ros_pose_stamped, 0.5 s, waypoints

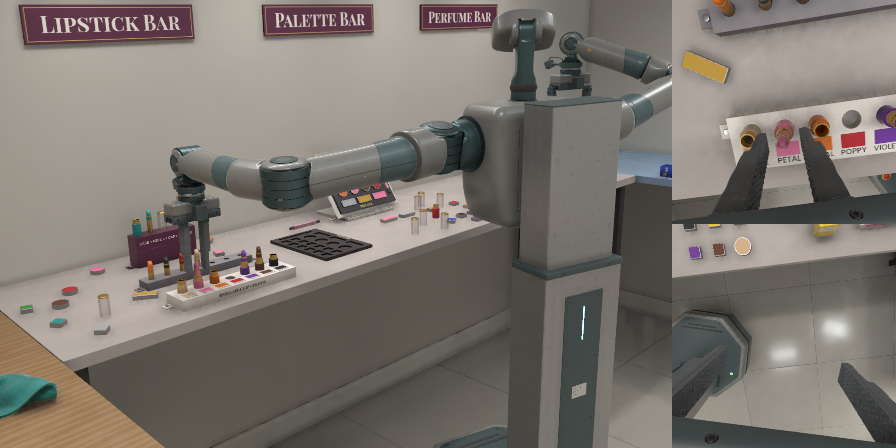R 381 -474 308, 0 0 -100, 0 -100 0, 128. L 315 781 84, -1 1 -100, 26 -97 -1, 36. Base. Camera -1314 1193 622, 87 -42 -26, -45 -89 -3
right_pose: {position: {x: 0.3813, y: -0.4745, z: 0.3082}, orientation: {x: 1.000, y: 0.000, z: -0.001, w: 0.000}}
right_gripper: {position: 0.1280}
left_pose: {position: {x: 0.3152, y: 0.7814, z: 0.0836}, orientation: {x: -0.991, y: -0.131, z: 0.003, w: 0.006}}
left_gripper: {position: 0.0364}
base: {forward: 0.0000, left: 0.0000, turn_left: 0.000}

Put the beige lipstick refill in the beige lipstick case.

right_pose: {position: {x: 0.3812, y: -0.4746, z: 0.3081}, orientation: {x: 1.000, y: 0.000, z: 0.000, w: 0.000}}
left_pose: {position: {x: 0.3294, y: 0.7845, z: 0.1208}, orientation: {x: -0.991, y: -0.131, z: 0.002, w: 0.007}}
